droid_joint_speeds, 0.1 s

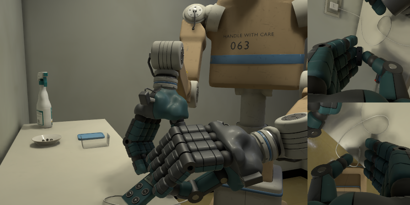R joints 32 0 89 1 -104 101, 605 -161 69, 24 2 -97, -3 -100 -3, 28, tips 0 -28 180, 43 25 184, 14 25 184, -14 25 184, -43 25 184. L joints 43 -2 44 76 -48 -66, 729 -94 97, 47 -84 -28, -41 8 -91, 8, tips 0 21 180, 43 -13 184, 14 -13 184, -14 -13 184, -43 -13 184. Torso joints 547. Camera 1162 86 302, -90 -42 -14, -42 91 0

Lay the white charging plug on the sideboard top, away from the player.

[0.13, -0.04, -0.21, -0.07, -0.20, 0.34, 0.82, 0.000, 0.000, 0.000, 0.000, 0.000, 0.000, 0.000, 0.000, 0.000, 0.000, 0.000, 0.000, 0.000, 0.000, 0.000, -0.03, 0.00, 0.02, 0.01, 0.03, -0.12, 1.00, 0.000, 0.000, 0.000, 0.000, 0.000, 0.000, 0.000, 0.000, 0.000, 0.000, 0.000, 0.000, 0.000, 0.000, 0.000, 0.000]
